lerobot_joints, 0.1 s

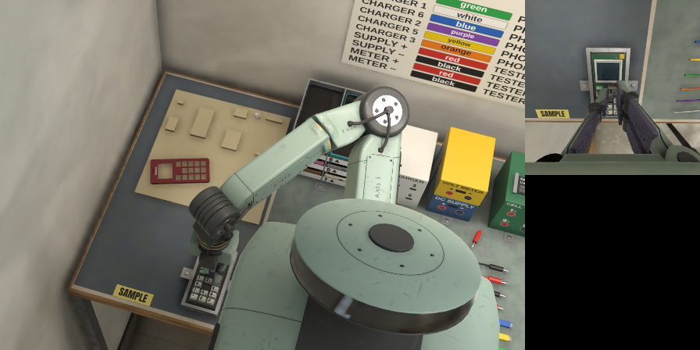R joints -1 111 -73 141 -64 84 145, 288 276 64, 1 0 -100, -1 -100 0, 13. Torso joints 576. Base. Camera -330 93 1525, 50 9 -86, 26 -96 5
{"j1.pos": -0.8, "j2.pos": 110.9, "j3.pos": -72.7, "j4.pos": 141.4, "j5.pos": -64.4, "j6.pos": 84.3, "j7.pos": 144.8, "grip.pos": 11, "t1.pos": 575.8, "forward.pos": 0.0, "left.pos": 0.0, "turn_left.pos": 0.0}

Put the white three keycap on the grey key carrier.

{"j1.pos": -2.7, "j2.pos": 110.4, "j3.pos": -74.3, "j4.pos": 144.1, "j5.pos": -65.7, "j6.pos": 82.3, "j7.pos": 148.7, "grip.pos": 8, "t1.pos": 576.0, "forward.pos": 0.1, "left.pos": 0.0, "turn_left.pos": 0.0}
